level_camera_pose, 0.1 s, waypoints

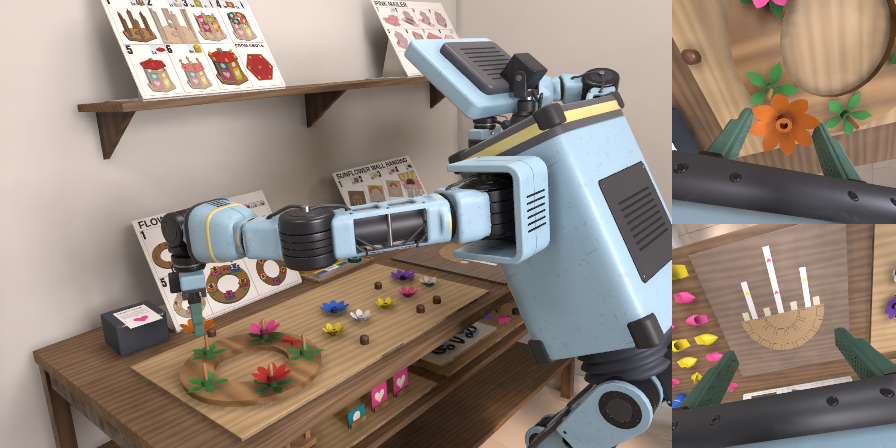R 429 315 1733, 0 100 0, -69 0 -72, 110. L -321 490 1117, 0 100 0, 30 0 -96, 68. Base. Camera 600, -2 26 97, 100 6 0
R607579683500600500431500428110 L420623529500600500530500404068 B500500500

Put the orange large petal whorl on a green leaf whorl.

L421624535500600500530500404056 B500499500
